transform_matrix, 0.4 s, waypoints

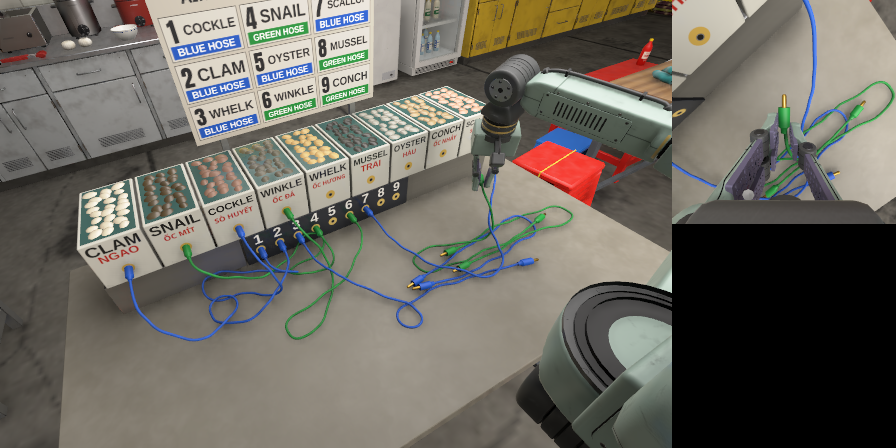R 669 -322 118, 14 -13 -98, -66 -75 1, 14. Base. Camera 213 267 608, 68 -31 -67, -47 -88 -6
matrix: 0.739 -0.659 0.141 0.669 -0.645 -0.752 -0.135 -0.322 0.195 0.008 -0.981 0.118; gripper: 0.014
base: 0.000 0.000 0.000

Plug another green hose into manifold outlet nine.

matrix: 0.966 -0.163 0.203 0.703 -0.159 -0.987 -0.033 -0.238 0.205 0.000 -0.979 0.078; gripper: 0.000
